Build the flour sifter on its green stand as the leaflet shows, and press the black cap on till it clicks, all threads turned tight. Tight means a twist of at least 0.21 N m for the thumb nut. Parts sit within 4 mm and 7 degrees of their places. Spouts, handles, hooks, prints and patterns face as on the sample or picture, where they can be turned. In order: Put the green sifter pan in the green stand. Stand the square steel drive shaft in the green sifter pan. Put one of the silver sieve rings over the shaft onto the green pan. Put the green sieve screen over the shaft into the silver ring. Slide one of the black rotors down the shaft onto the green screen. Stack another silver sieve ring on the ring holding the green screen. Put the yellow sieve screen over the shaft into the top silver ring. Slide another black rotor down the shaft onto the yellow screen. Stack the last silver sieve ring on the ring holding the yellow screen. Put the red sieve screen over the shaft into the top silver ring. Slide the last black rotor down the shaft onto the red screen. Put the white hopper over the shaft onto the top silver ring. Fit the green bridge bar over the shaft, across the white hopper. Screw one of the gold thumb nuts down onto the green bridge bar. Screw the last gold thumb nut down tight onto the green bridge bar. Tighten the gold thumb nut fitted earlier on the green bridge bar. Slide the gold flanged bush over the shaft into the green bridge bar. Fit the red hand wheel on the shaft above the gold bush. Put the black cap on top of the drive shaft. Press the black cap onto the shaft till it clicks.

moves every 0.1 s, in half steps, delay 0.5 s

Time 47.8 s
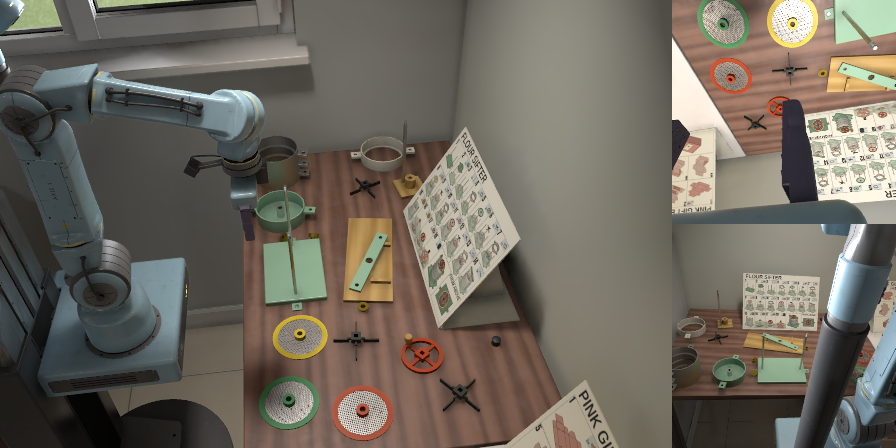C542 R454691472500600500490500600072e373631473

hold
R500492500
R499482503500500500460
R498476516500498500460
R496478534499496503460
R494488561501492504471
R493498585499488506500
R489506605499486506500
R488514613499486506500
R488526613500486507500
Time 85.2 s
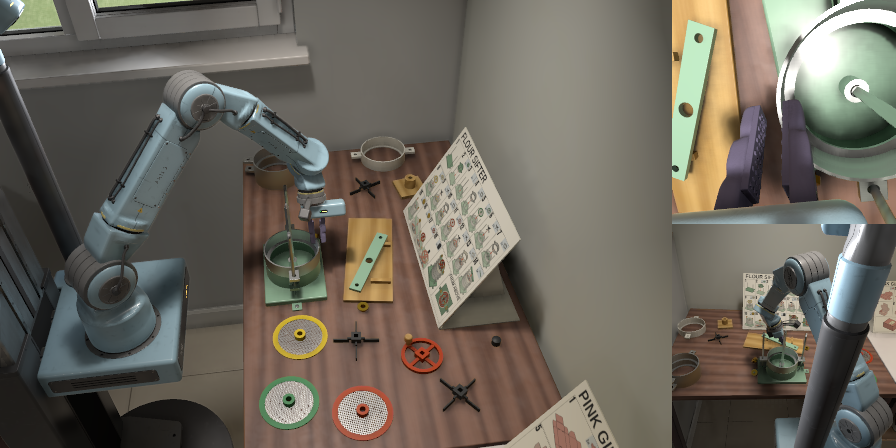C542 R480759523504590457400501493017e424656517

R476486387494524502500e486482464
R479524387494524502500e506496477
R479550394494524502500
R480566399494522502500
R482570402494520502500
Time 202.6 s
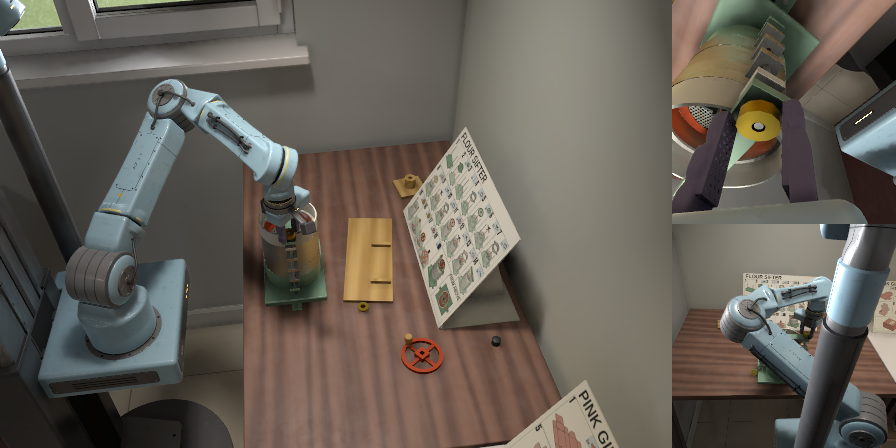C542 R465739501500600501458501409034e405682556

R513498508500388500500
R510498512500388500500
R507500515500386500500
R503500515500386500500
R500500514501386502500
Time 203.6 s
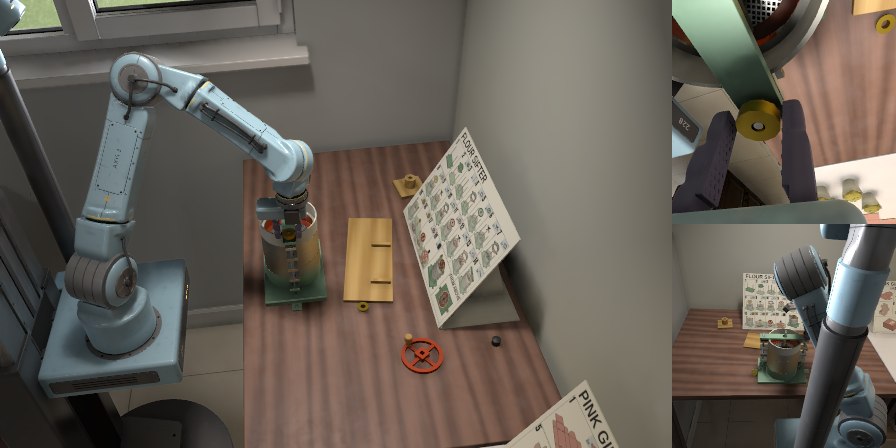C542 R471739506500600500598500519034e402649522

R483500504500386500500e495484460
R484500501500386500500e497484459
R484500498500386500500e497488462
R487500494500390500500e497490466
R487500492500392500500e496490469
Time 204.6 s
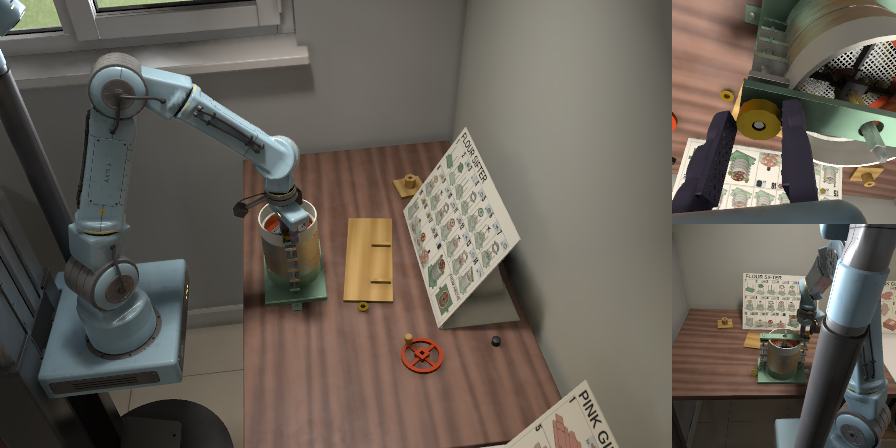C542 R464739508500600500430500572034e400639498

R503500486500400500500
R506500487500402500500
R508500490500402500500
R509500492500406500500
R510500493500416500500
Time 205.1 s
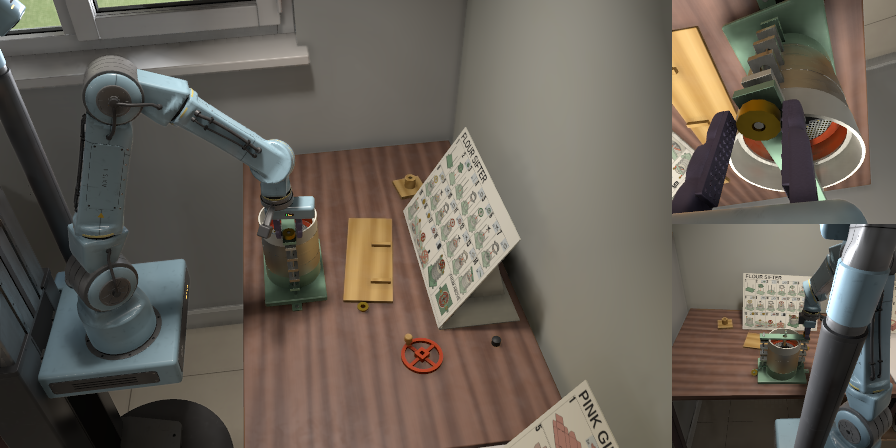C542 R463739504500600500402500482034e400638492

R509500496500434500500
R506500501501466502500
R503500505501490502466
hold
hold
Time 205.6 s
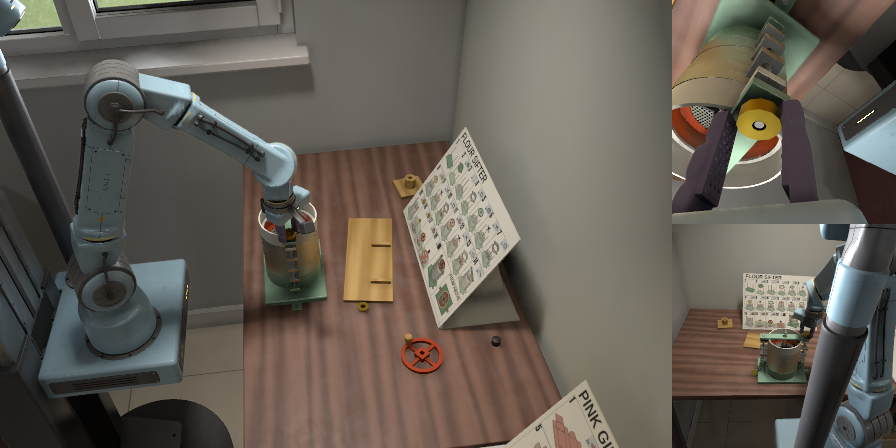C542 R465739501500600500452500412034e402638488

hold
hold
hold
R498500501500508500500
R497500502500534500500
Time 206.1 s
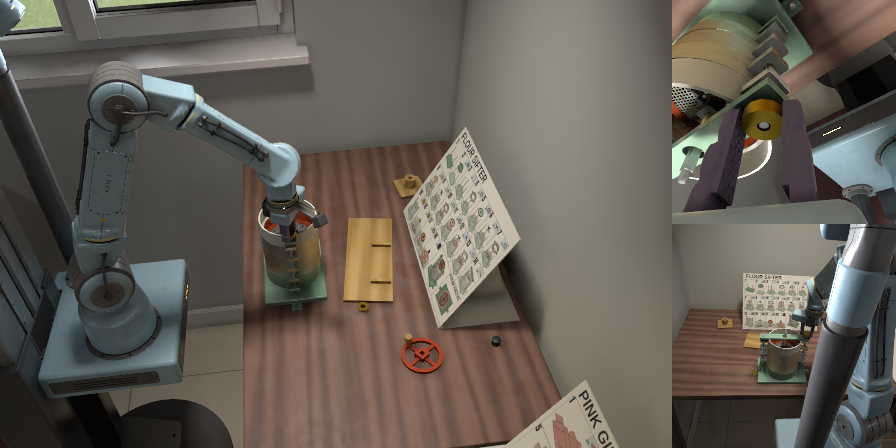C542 R466739502499600500466500406025e404638488

R493500504500562500500
R492500505500584500500
R493500507500596500500e489498519
R495500510500602500500
R496500512500602500500
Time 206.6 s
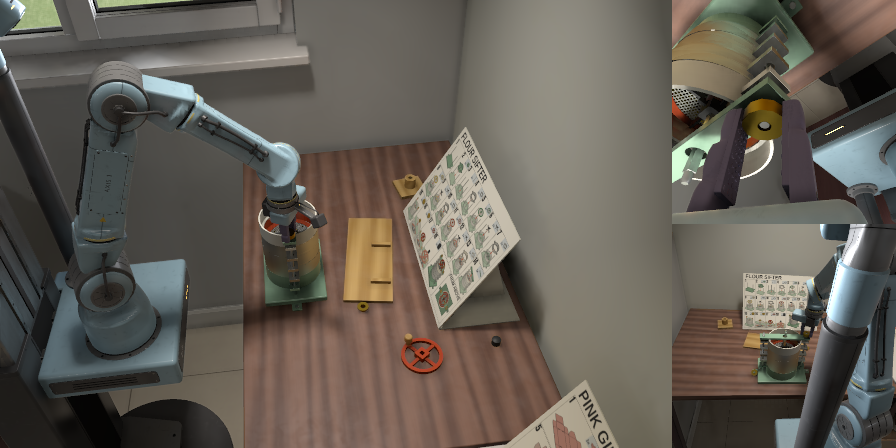C542 R466739502499600500456500410025e403638488

R498500511500602500500
R500500512500602500500
R503500512500604500500
R505500511500606500500
R507500510500608500500e499506532
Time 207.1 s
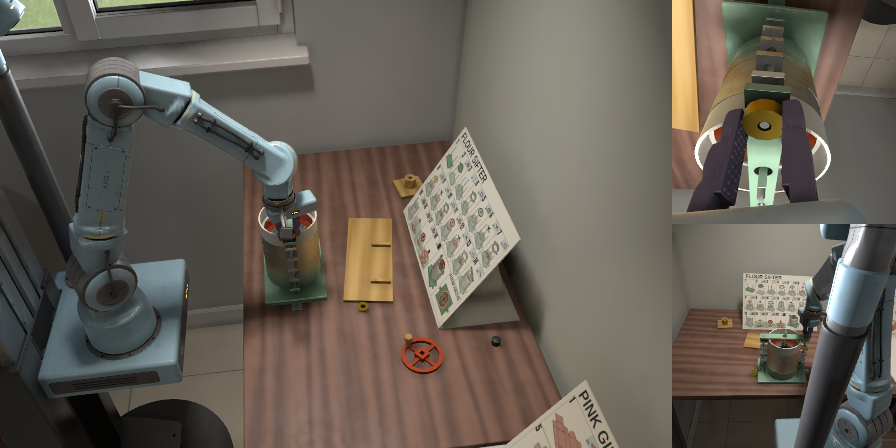C542 R464739504500600501403500478025e401638492

R510500508500610500500e500508536
R512500507500612500500
R512500504500610500500
R513500501500610500500
R513500498500612500500
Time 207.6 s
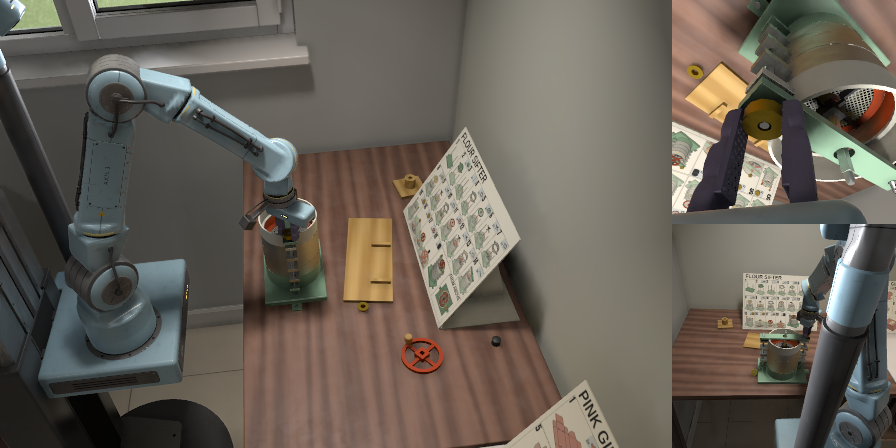C542 R465739507500600501428499570025e400639498

R514500496500612500500e503518546
R512500492501610502500e502522551
R511500491500612500500
R508500487500612500500
R506500487500610500500
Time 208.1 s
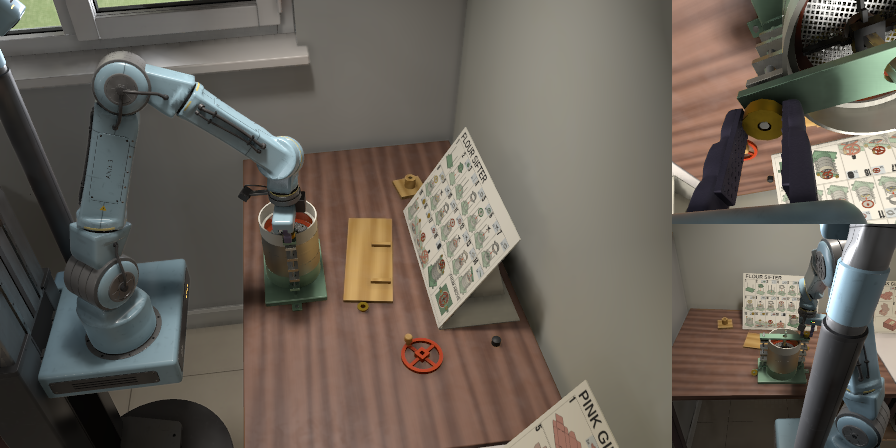C542 R468739508500600501527499596025e400642507

R503500486500612500500
R500500486500612500500e504540564
R497500485500612500500
R494500487498610501500
R492500488498610501500
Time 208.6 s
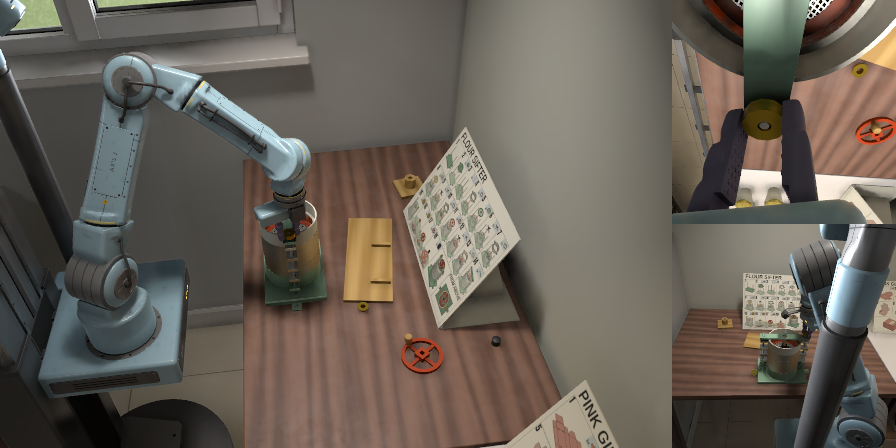C542 R470739506500600501597500524025e401648521

R489500490500610500500
R488500493500612500500
R488500496500612500500
R487500499500610500500
R487500502500612500500
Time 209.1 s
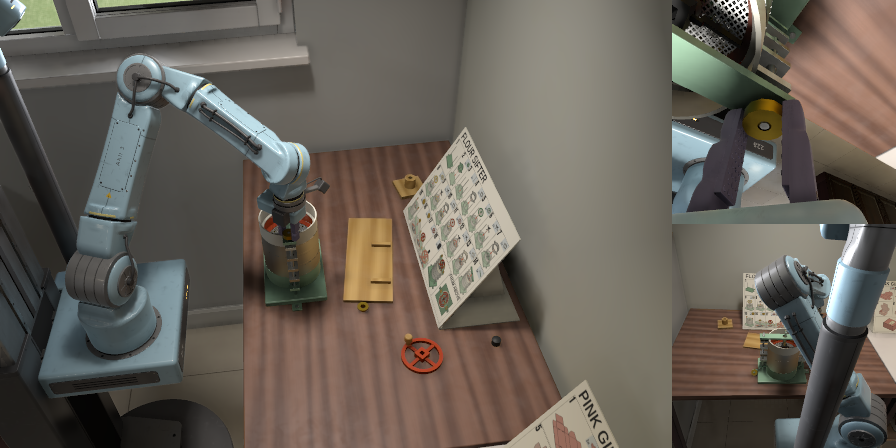C542 R469739503500600501568501427025e401660539

R488500503498612501500
R490500507498610501500
R491500508500610500500
R494500509500602500500e523588532
R495500508498582501500e532596527
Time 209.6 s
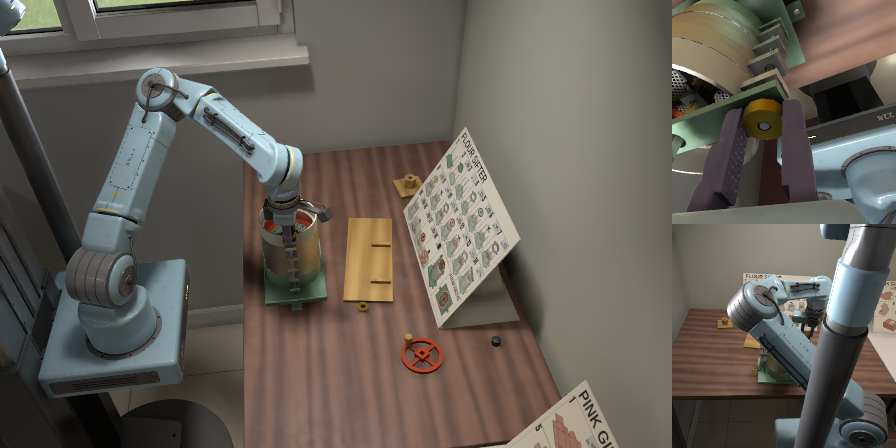C542 R466739502500600501468501405025e404679554

R499500506498554501500e528578518
R499502503498524501500
hold
hold
R500502500500498500510
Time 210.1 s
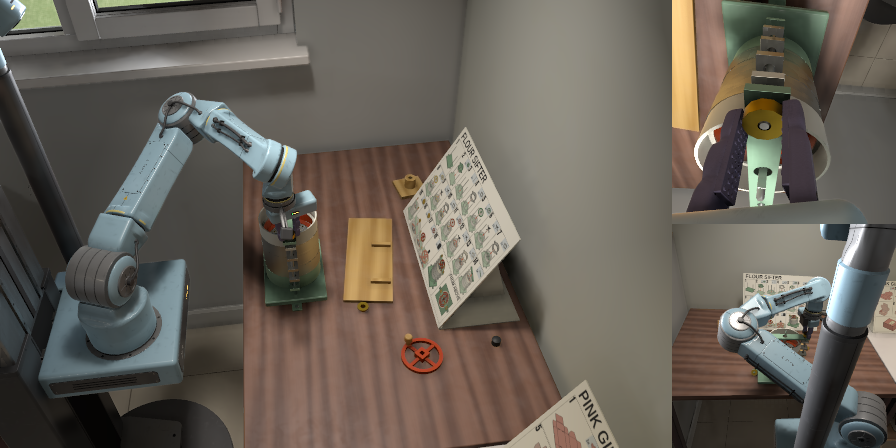C542 R464739504500600502404500472025e410702564

R500502500500498500509
hold
hold
R501500497500486500500e504508502
R497500492500462500500e503502501
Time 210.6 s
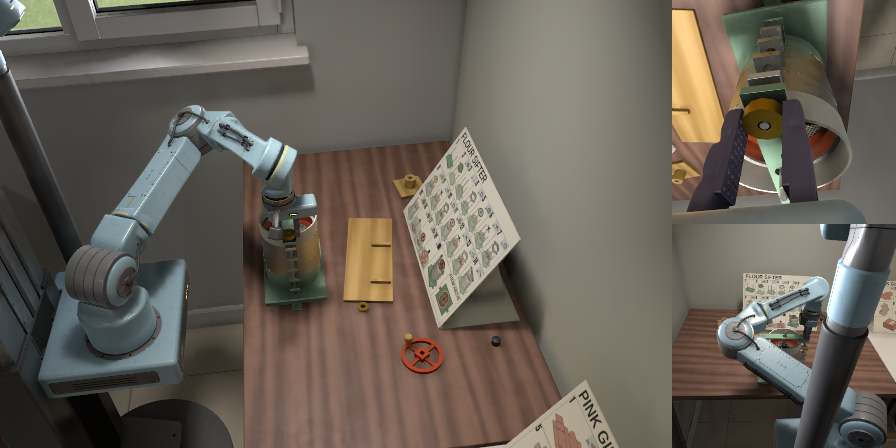C542 R464739505500600502401500484028e412706564

R498500489500438500500e492474495
R502500489500418500500e480436487
R508500490500408500500
R511500491500402500500
R510500493500402500500
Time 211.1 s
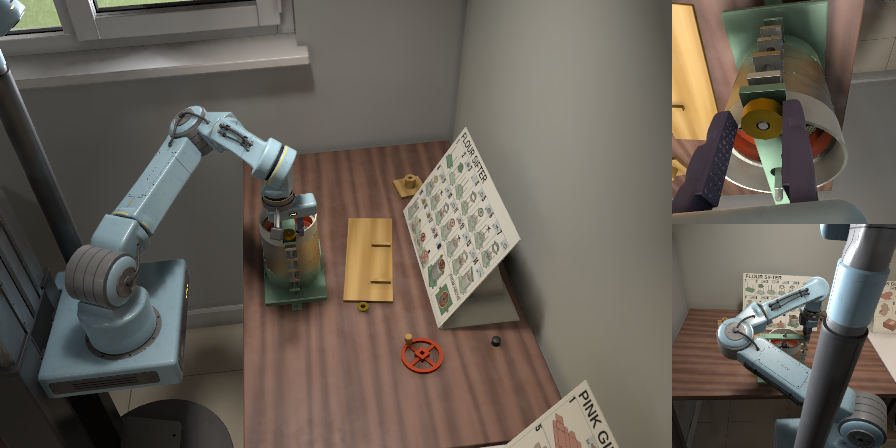C542 R464739504500600501404500470034e412707564

R511498495499402498500
R512498497499402498500
R514500500500400500500
R514500503501400502500
R513498506500400500500
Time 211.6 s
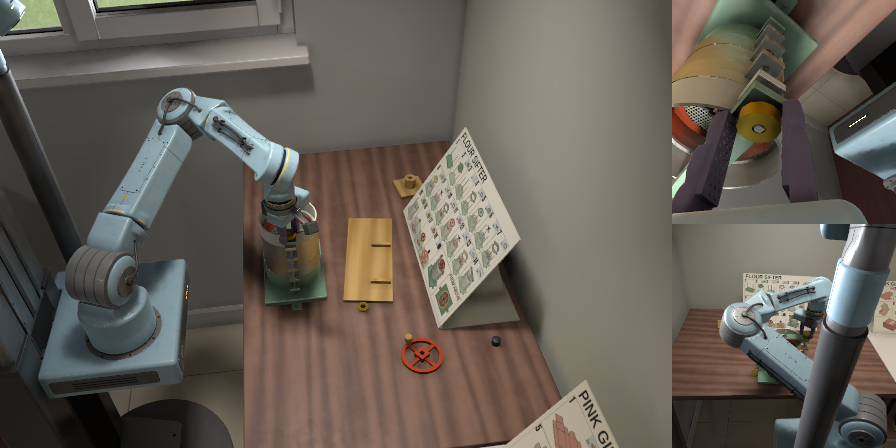C542 R466739501499600501462501408034e408689559

R512498507500410500500
R505500508500426500500
R503500508500448500500
R499498506500474500500
R498500501500494500466
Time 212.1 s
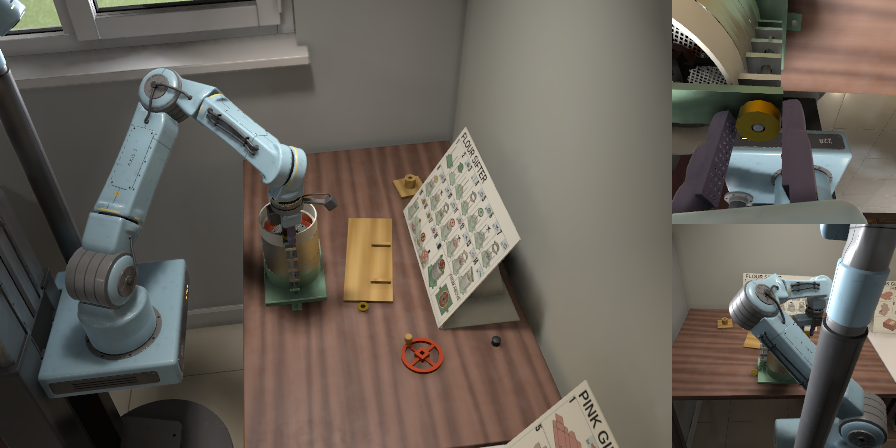C542 R469739502500600500553501415034e404671548

hold
R498500501
hold
hold
hold
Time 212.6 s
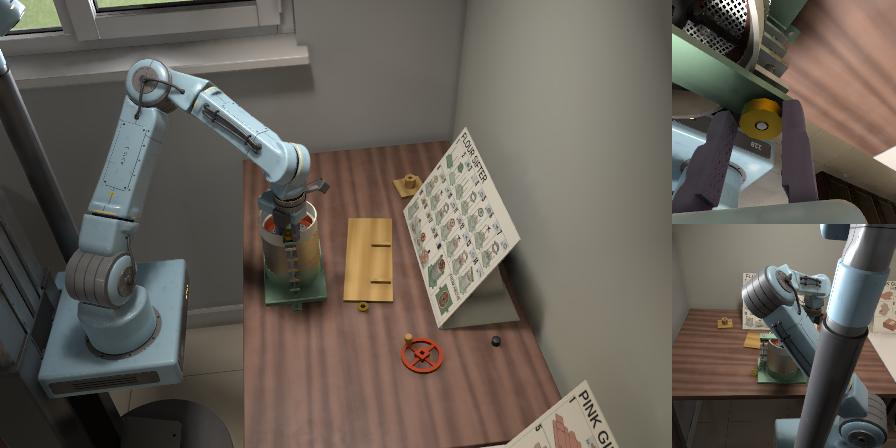C542 R470739503500600500582500443031e402664542

R500500500500514500500
R498500497500538500500
R497500495500562500500
R494500494500586500500
R492500495500600500500
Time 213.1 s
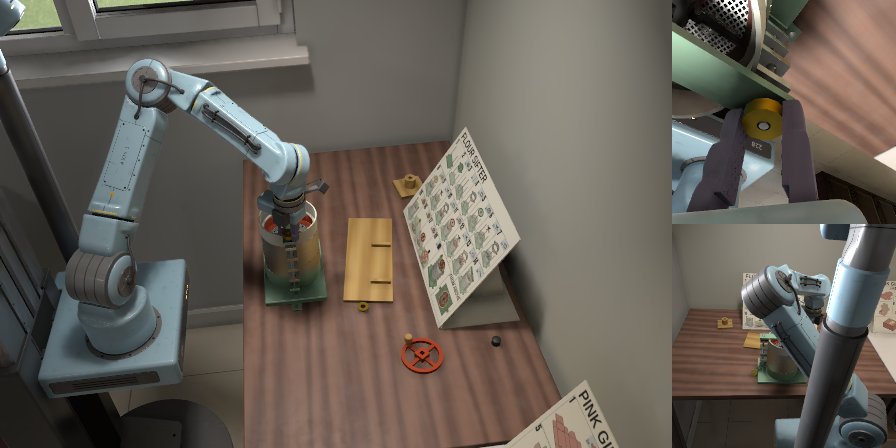C542 R470739503500600501582500443025e402664542

R491500497500604500500
R490500499500606500500e518576546
R491500501500606500500
R491500504499604498500
R492500505499604498500
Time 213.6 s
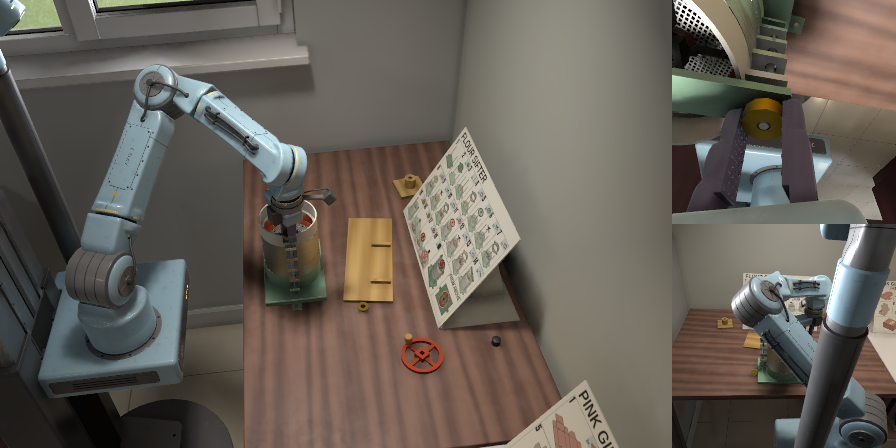C542 R468739502500600501532501405025e404675551

R493500504498596501500
R496500505498580501500
R498500504499556498500
R498500501499526498500
hold
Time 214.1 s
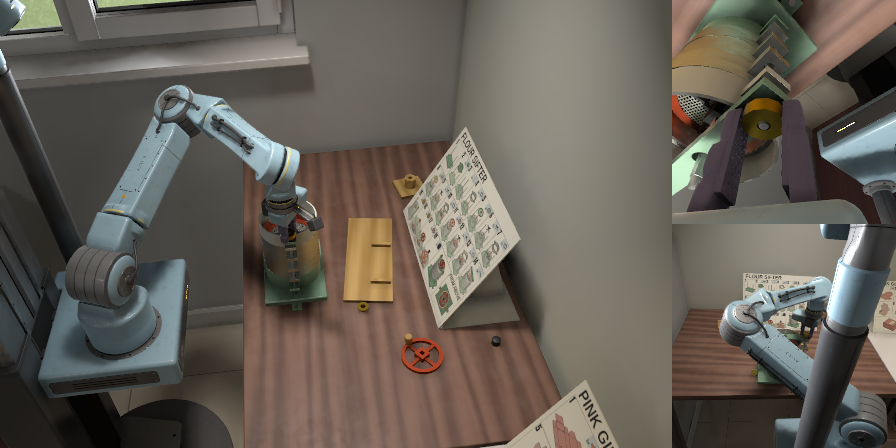C542 R465739503500600501439501421025e409694561

R502500499500502500500
hold
hold
R502500499500500500511
hold
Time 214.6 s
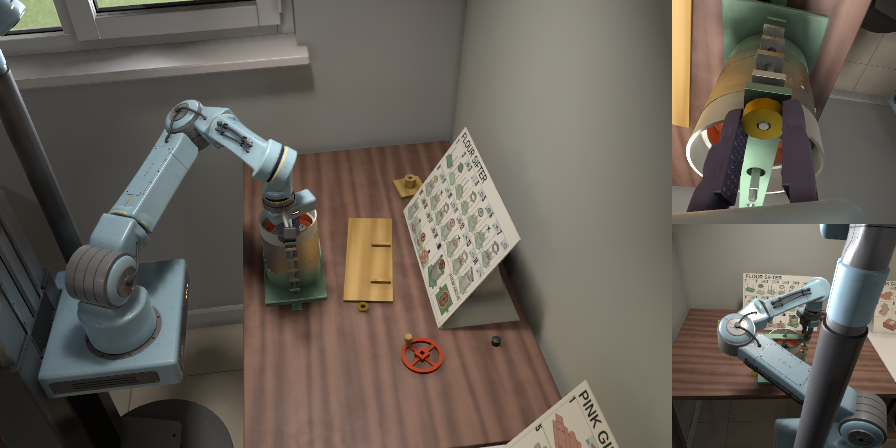C542 R464739504500600501412501453025e411702564

hold
hold
R500494500
R499484498
R496468498
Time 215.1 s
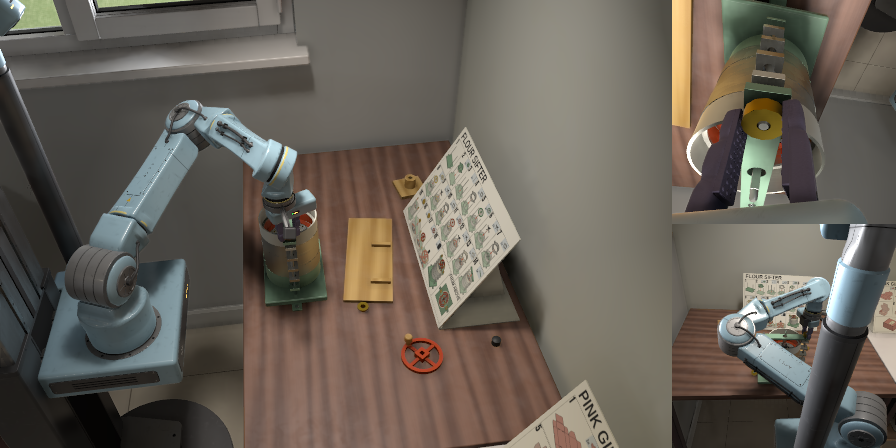C542 R464739504500600501412501453035e411702564

R496450501498498501500
R495446510498490501496
R493458526498476504500
R488466541495460508500
R485468555492448510500
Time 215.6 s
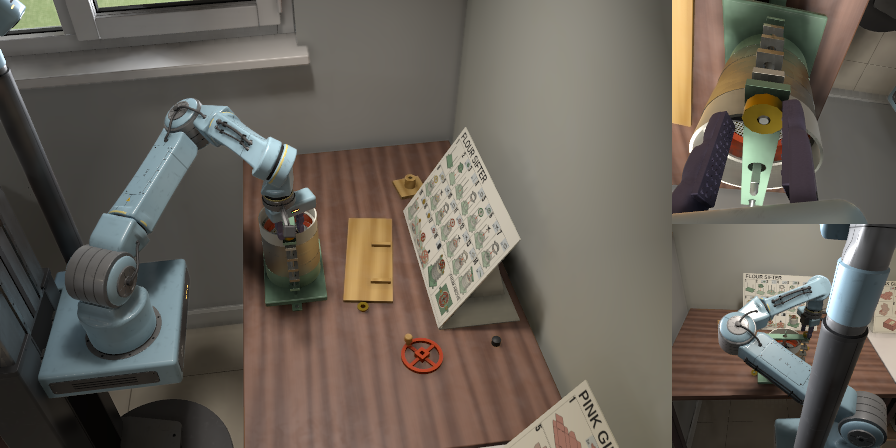C542 R464736503500600501412501453036e410699563

R482470564489438512500
R483478569489434512500
R484490567488434510500
R484506567485434507500
R483524569486434504500
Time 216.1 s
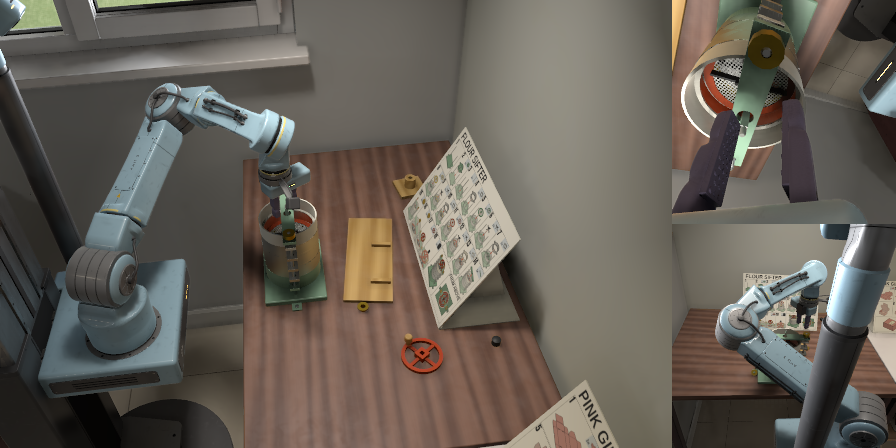C542 R461724512495600497428494431032e399688562

R484542567486436504500
R486558566485436503500
R489574567486436500500
R488588563486440497500e444564527
R491604551488450496500
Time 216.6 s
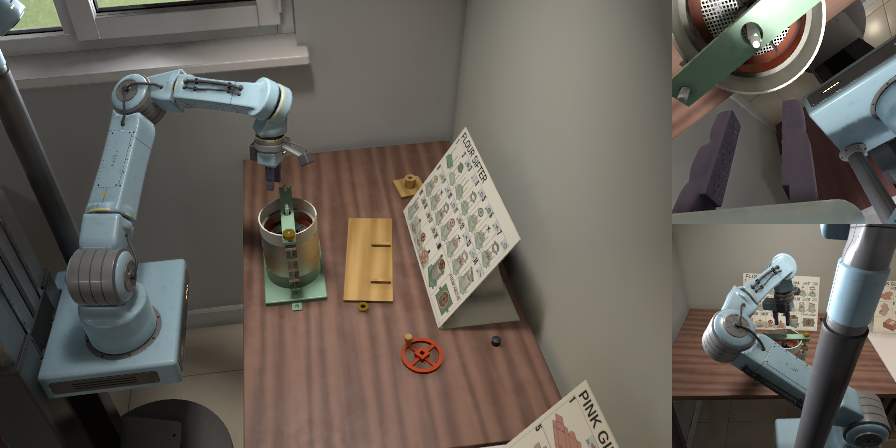C542 R457723530495598480484479404032e382685564

R492614539493464497500
R496618524496478498500
R499618513497488499500
R501604504500496500500
R500584500
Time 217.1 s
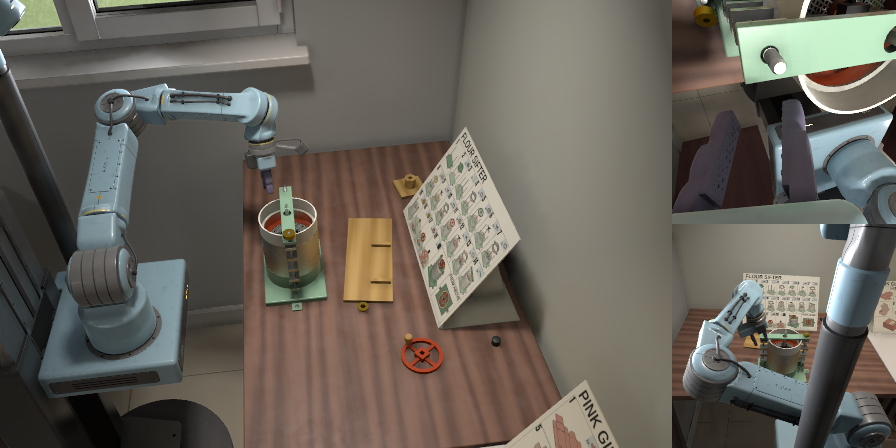C542 R453746548511594467538466414032e367702571

R499558498
R500530500
R500512500
hold
hold
